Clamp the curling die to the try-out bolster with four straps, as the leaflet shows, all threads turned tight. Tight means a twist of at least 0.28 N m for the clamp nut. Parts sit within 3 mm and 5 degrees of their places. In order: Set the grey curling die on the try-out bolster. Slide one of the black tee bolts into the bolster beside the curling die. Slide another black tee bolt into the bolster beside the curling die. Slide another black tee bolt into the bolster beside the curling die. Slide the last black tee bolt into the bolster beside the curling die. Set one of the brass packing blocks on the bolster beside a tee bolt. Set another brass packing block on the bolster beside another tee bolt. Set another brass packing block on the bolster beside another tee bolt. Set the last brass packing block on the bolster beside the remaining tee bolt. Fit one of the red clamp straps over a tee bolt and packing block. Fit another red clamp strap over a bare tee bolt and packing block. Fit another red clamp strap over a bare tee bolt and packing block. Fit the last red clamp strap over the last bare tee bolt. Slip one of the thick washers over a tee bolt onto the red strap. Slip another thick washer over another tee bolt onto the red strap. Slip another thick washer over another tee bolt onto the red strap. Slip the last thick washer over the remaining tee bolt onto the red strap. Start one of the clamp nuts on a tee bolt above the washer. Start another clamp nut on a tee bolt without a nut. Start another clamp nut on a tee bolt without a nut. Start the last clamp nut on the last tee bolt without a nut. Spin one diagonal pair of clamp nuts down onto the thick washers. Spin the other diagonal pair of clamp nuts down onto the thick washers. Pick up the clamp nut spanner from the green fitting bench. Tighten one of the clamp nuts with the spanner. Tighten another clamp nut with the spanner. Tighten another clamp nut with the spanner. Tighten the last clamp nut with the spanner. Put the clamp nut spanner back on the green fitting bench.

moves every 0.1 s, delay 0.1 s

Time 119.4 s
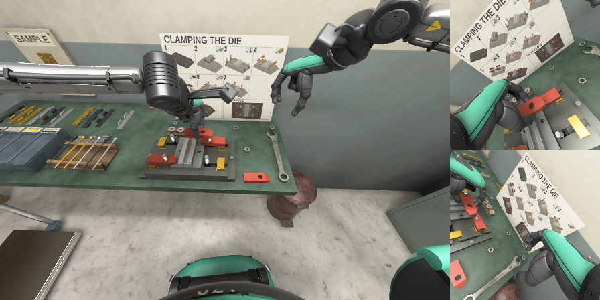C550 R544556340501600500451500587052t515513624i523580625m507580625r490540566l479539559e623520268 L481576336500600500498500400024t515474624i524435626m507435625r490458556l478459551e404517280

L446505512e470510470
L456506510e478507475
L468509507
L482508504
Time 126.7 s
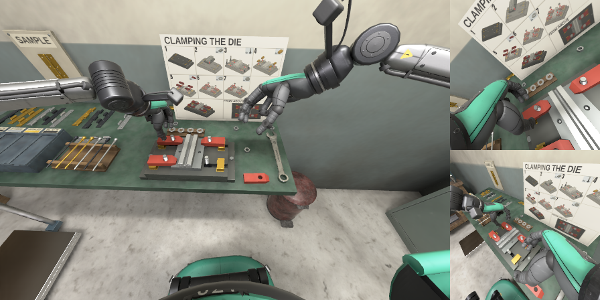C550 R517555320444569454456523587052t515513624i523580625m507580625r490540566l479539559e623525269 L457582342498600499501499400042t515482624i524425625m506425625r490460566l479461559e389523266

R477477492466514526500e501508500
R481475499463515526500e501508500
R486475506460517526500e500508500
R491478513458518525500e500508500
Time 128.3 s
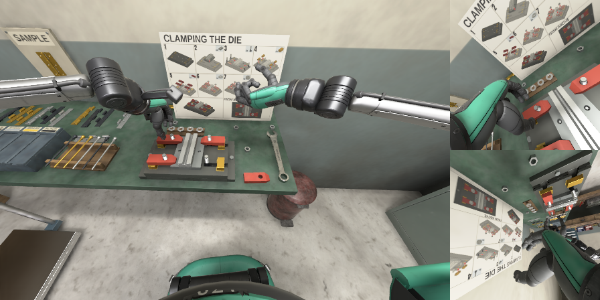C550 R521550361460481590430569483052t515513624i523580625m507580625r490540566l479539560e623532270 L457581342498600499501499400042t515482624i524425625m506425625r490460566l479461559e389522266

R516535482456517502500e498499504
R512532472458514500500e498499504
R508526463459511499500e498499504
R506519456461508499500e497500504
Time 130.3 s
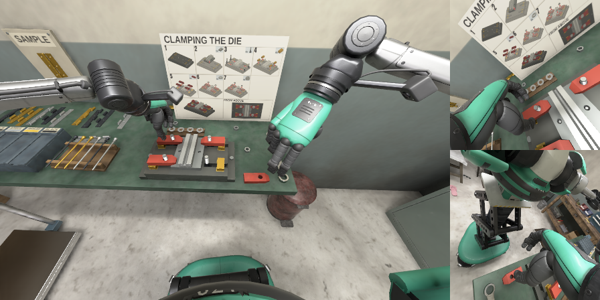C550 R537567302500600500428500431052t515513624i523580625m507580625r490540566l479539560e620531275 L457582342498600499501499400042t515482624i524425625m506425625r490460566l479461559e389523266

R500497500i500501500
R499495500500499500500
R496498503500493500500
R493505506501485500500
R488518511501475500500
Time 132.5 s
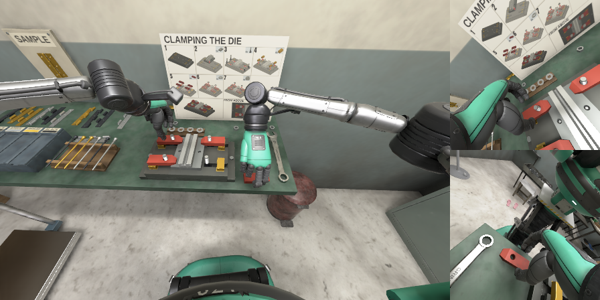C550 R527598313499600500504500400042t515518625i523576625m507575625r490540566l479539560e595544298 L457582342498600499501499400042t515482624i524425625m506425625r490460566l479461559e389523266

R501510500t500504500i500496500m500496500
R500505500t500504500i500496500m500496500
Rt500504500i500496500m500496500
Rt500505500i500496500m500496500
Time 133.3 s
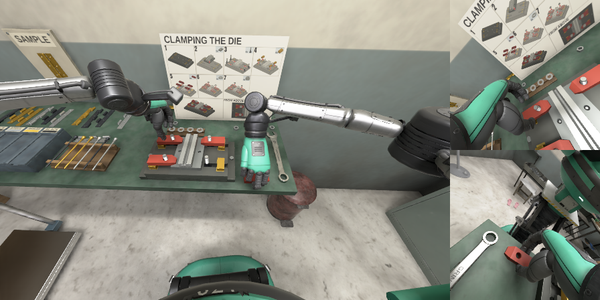C550 R528603313499600500503501400027t515525625i524567625m507567625r490540566l479539560e595545297 L457582342498600499501499400042t515482624i524425625m506425625r490460566l479461559e389523266

R500497500t502527490i498487496m499489495
R499492500500501501500t503528490i498486496m499487495r500500497l500500497
R497485500500507501500r500500497
R494481500500515500500i499485496r500500497l501501498
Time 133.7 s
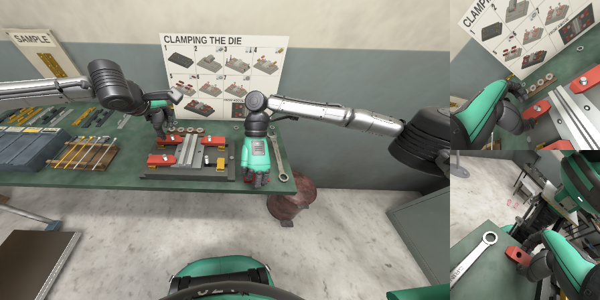C550 R528602313499600500503500400024t515528624i523567625m506567625r490540563l479539557e595545297 L457582342498600499501499400042t515482624i524425625m506425625r490460566l479461559e389523266

R490480502500527499500t502526491m500487495r500500497l501501498
R486481503500538500500r500500497l500501498e516493491
R484484503500545500500e521492487
R483486503500549500500r500501497l500500498e522493484
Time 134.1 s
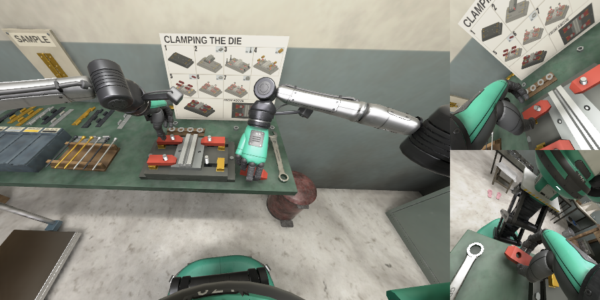C550 R524594314499600501467500406024t515527624i524566625m506567625r490540560l479540555e599543295 L457582342498600499501499400042t515482624i524425625m506425625r490460566l479461559e389523266

R482487503500550500500e523494482
R481489503500550501500l500501498e521493482
R481490503500550501500e518492484
R481490504500550501500t503527491r499501499l500501499e515490486
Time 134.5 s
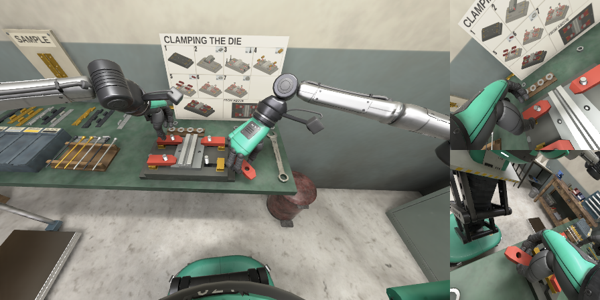C550 R516589315500600500413500450024t515527624i524566625m507567625r491541557l479541552e608540289 L457582342498600499501499400042t515482624i524425625m506425625r490460566l479461559e389523266

R482490503500548500500e510490491
R483490503501545500500e504489497
R483491502501543500500r500502499l500500499
R483491502501543500500e490501510
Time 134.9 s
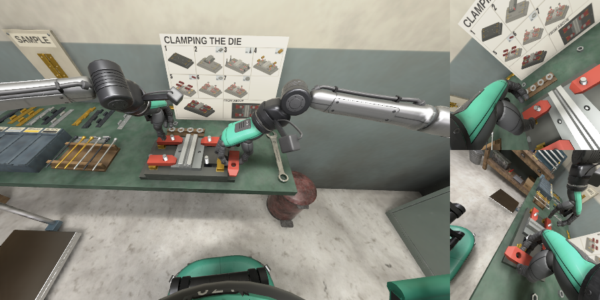C550 R509585316500600500401500517024t515527624i524566625m507567625r490542556l478542552e612536285 L457582342498600499501499400042t515482624i524425625m506425625r490460566l479461559e389523266

R483491503501545500500
R482491504500548500500
R481490504501549500500
R480489504501549500500e448495534
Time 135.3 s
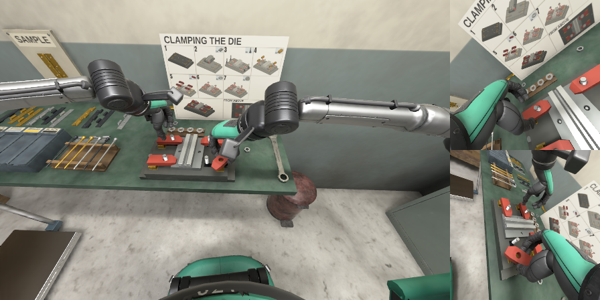C550 R502582317500600499431500572024t515527624i524566625m507567625r490543555l478542551e605536292 L457582342498600499501499400042t515482624i524425625m506425625r490460566l479461559e389523266

R482491503501545500500e446489530
R486496502501537499500e451490523
R491500501501527499500e464497514
R495503501500515499500e479501507
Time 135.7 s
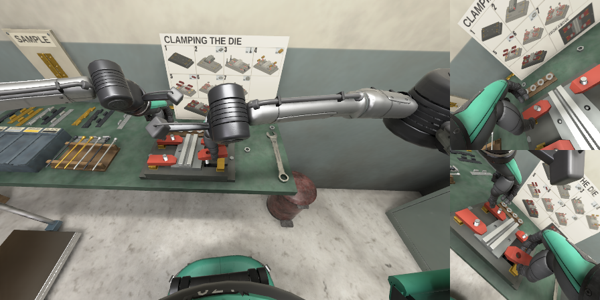C550 R495579319499600500487500599024t515527624i524566625m507567625r490543555l478542551e585533303 L458582342498600499501499400042t515482624i524425625m506425625r490460566l479461559e390523266

R498502501500506500500
hold
Rt504527490
R500499499
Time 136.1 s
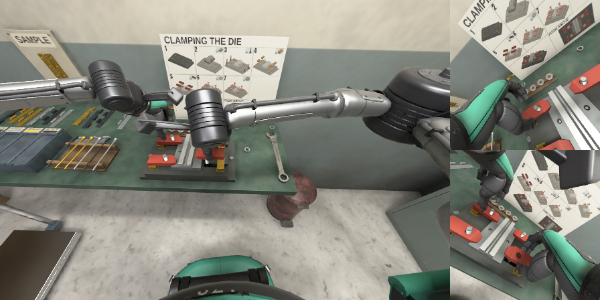C550 R493581319499600500501500600024t515527624i524566625m507567625r490543555l478542551e579534305 L457582342498600499501499400042t515482624i524425625m506425625r490460566l479461559e389523266

hold
hold
R500500500
R500502500500501500500
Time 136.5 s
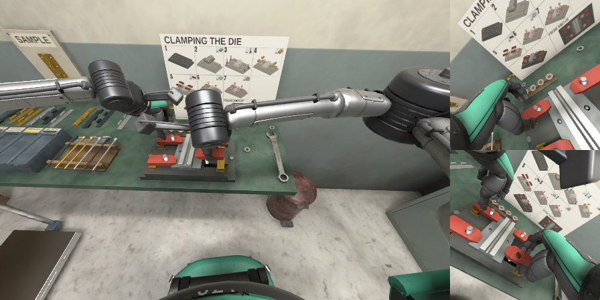C550 R493581319499600501501499600024t516527624i524567625m507567625r490543555l478542551e579534305 L457582342498600499501499400042t515482624i524425625m506425625r490460566l479461559e389523266

R500503500
R501504500500500501500
R501505500
R501508500
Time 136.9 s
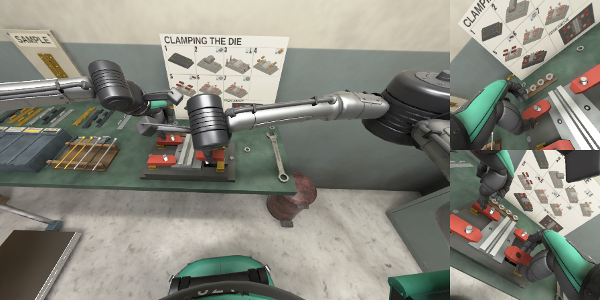C550 R493583319498600500502500600024t516527624i524567625m507567625r490543555l478542551e579535305 L457582342498600499501499400042t515482624i524425625m506425625r490460566l479461559e389523266

R500511500500499500500
R500513500
R500512500500499500500
R500510500500499500500
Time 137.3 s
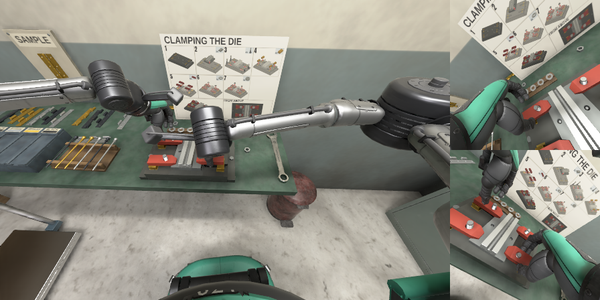C550 R493588319498600500500500600024t516527624i524567625m507567625r490543555l478542551e580537305 L457582342498600499501499400042t515482624i524425625m506425625r490460566l479461559e389523266

R500507499
R500503499
hold
R500500500
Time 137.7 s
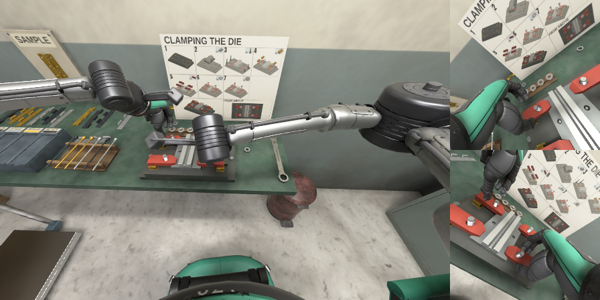C550 R493590319498600500500500600024t516527624i524567625m507567625r490543555l478542551e580539305 L457582342498600499501499400042t515482624i524425625m506425625r490460566l479461559e389523266

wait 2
Lt500501500i500499500
Lt499506501i498492502m499509495
Lt500517501i496481501m499525480
Lt500525500i494477500m500528464
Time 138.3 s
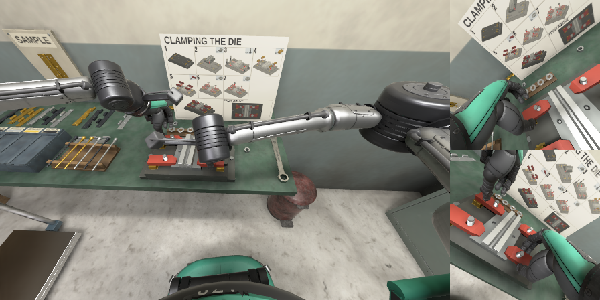C550 R493590319498600500500500600024t516527624i524567625m507567625r490543555l478542551e580539305 L457582342498600499501499400045t515485625i523420627m506431622r490460566l479461559e389523266

Lt500524498i494478497m501520459
Li495488497m501508474
Li497495498m501501487
Lm500501494
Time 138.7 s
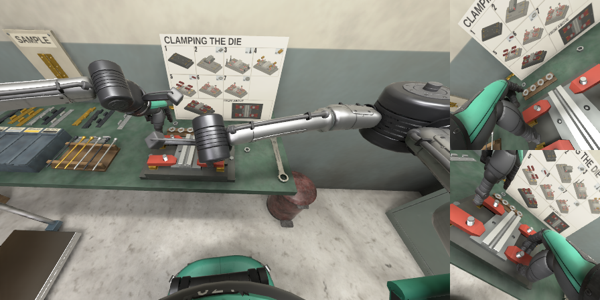C550 R493590319498600500500500600024t516527624i524567625m507567625r490543555l478542551e580539305 L457582342498600499501499400069t515511623i516396624m506456579r490460566l479461559e389523266

Lm500500496
hold
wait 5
Rt503526491i498485495
hold
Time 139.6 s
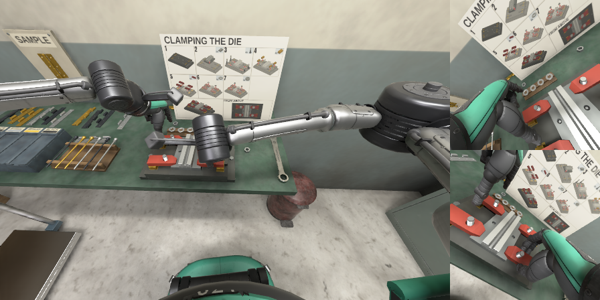C550 R493590319498600500500500600024t516527624i524567625m507567625r490543555l478542551e580539305 L457582342498600499501499400071t515512623i515396624m506456575r490460566l479461559e389523266

hold
hold
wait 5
Rt503525491m499488495 L500499500t500498501i500501500
Rt502512497i499493498m500494498 L500496500t500489501i500506501
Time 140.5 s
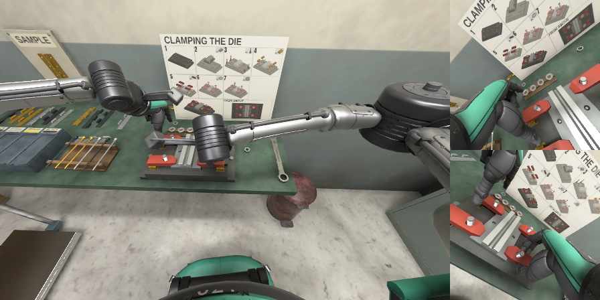C550 R493590319498600500500500600024t516527624i524566625m507566625r490543555l478542551e580539305 L457582342498600499501499400071t515512623i515396624m506456575r490460566l479461559e389523266

Rt500499500i500501500m500500501 L499493502t500485501i500511501
R500499500m500501500 L497491508i500509500
R500497500t500499500i500502500m500502500 L494491517500501500500
R500491500t500499500i500502500m500502500 L490498528t500498497i500507490
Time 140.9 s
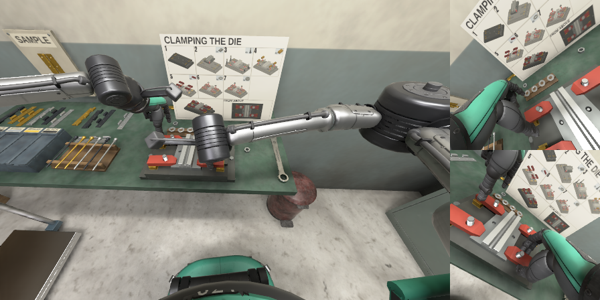C550 R493590319498600500500500600028t516525624i524568625m507567625r490543555l478542551e580539305 L457580343498600499501499400050t515498626i515408626m506456575r490460566l479461559e390522266

R500484500t500498500i500503500m500503500 L487507536501502499500t501494493i500510485
R500477500t500492500i500507500m500507500r500499502l500499501e501486501 L486518539t501489485i501510483e509506513
R500471500t500494500m500506500r500498506l501498505 L487526537501501499500t501490485i501508490
R500468500i500504500r500498504l501498504 L490528528t500491489i500503496
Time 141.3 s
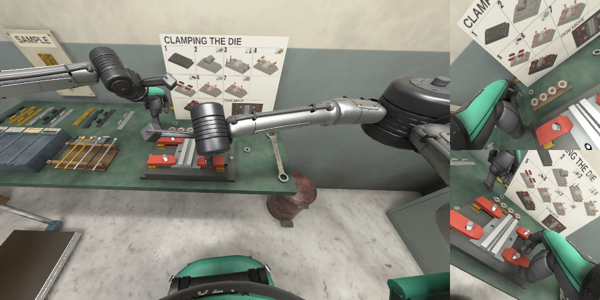C550 R493584319498600500500500600034t516522625i524571625m507571625r490543556l478542551e580536305 L452582357499600499498499400036t516490618i516420612m506456575r490460566l479461559e393523271

R500470500r500498507l501498504 L493525519501501500500t500496495i500503499
R500478499l500499505 L496518510
R500486499r500499505 L498511504t500498499
R501493500r500500502 Lt500496499i500503499m500500498r500500498l500500499
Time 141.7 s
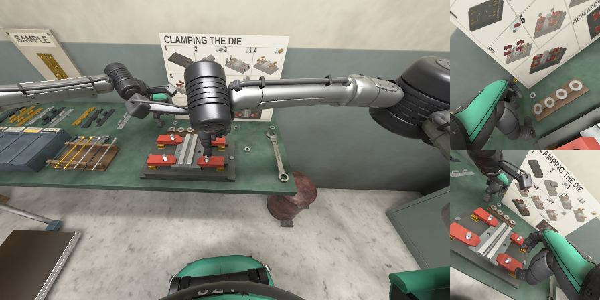C550 R493572319498600500500500600042t515518624i524575625m507575625r490540563l479539557e580530305 L449592366499600500497500400026t516482607i516425608m506456575r490460566l479461559e396528275

Rr500500501 Lt500499500i500501500m500500499r500499500l500501500
R500500500 Li500499500m500500501r500500501
Lm500500501r500500501l500500501
Lt500501500i500499500
hold
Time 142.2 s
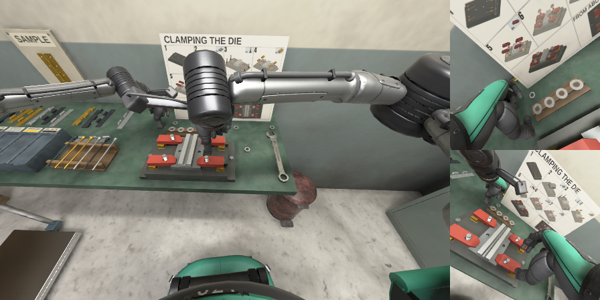C550 R493571319498600500500500600042t515518624i524575625m507575625r490540566l478539559e580530305 L449593366499600500497500400024t516480606i516425607m506456574r490460566l479461560e396528275

Rl501500500 L501502500
L502505500
L503511500
L504517500
L504520499
